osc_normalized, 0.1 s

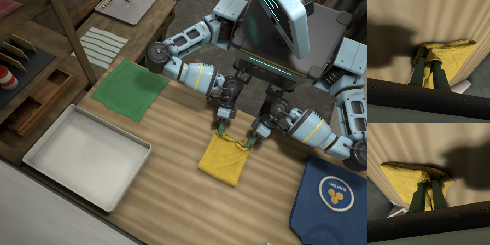R 425 -57 43, 55 22 -81, -83 -1 -56, 15. L 424 67 44, 56 -21 -80, 82 1 57, 18. Base. Camera 922 -24 991, -42 -19 -89, -48 88 4

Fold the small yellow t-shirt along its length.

[-0.027, -0.005, 0.015, -0.001, 0.035, 0.000, 0.67, -0.028, 0.000, 0.018, -0.002, 0.035, 0.000, 0.67, 0.000, 0.000, 0.000]
